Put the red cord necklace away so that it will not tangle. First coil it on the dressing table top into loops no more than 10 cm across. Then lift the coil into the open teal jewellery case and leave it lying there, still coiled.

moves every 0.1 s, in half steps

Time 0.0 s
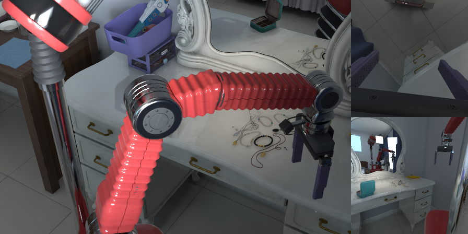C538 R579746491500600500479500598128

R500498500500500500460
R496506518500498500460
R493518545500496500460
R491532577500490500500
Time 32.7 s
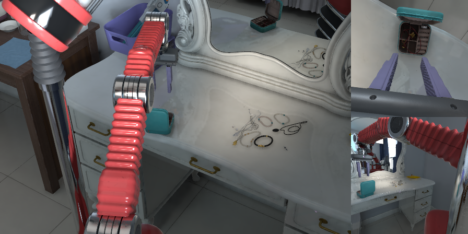C538 R477776643500600502402500520054

R487464522
R493482512504500499500
hold
hold
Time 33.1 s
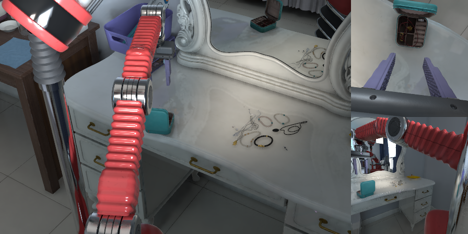C538 R475772646501600505402500520060

hold
R493524496496498501460
R483552492494498502460
R474578488492498502460
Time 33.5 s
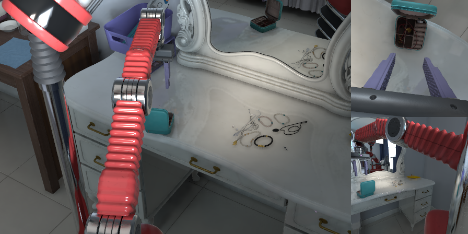C538 R474777645501600503402500519060

R470582489494498502500
R473586491496496501500
R479580491500496500461
R488570493
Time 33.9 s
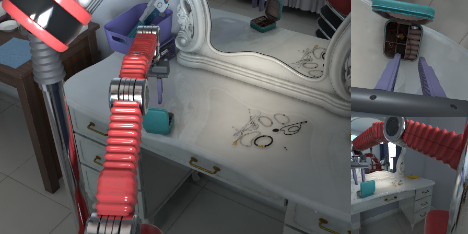C538 R468794643500600500401500517034

R493558496500498500500
R498546499
R498536501
R498520501
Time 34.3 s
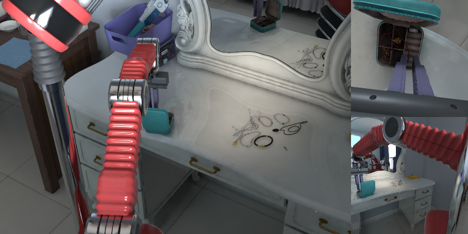C538 R468804643500600500401500516013

hold
R500496500
hold
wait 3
R502504499
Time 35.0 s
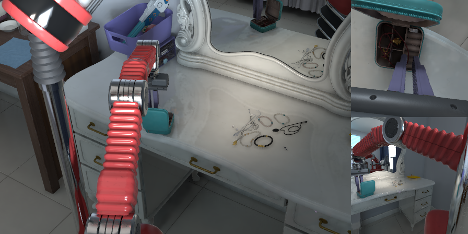C538 R467805643500600500401500516013

R502510499
hold
hold
hold
R500498500
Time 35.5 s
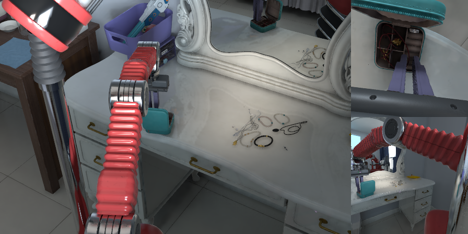C538 R468807642500600500401500516013

R500502500
R500506500
R500510500
R500510500
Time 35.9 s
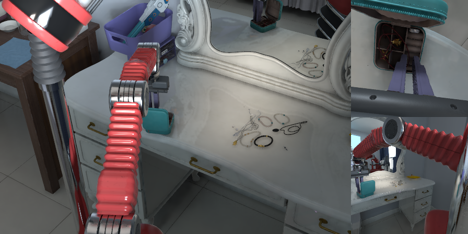C538 R468808643500600500401500516013

R500510500
R500508500
R500498500
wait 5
R499498498500500500487
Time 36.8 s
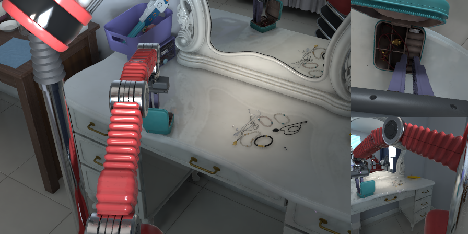C538 R468809643500600500401500516013

hold
hold
R500498500
hold
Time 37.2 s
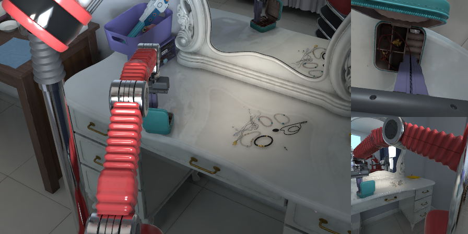C538 R468809642500600500401500516001

hold
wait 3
R498496494
R496492486
R495492481
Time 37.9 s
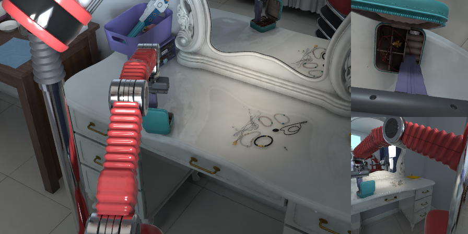C538 R468808641500600500401500516000

R493494481
R493500481
R495500483
R497502488
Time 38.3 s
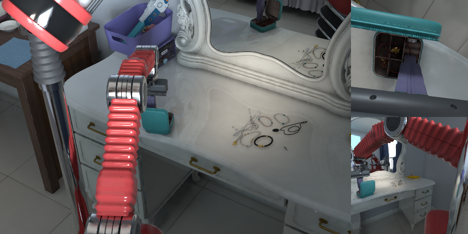C538 R466808638500600500401500516000

hold
R500498500
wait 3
R500498500500500500512
R502498499
hold
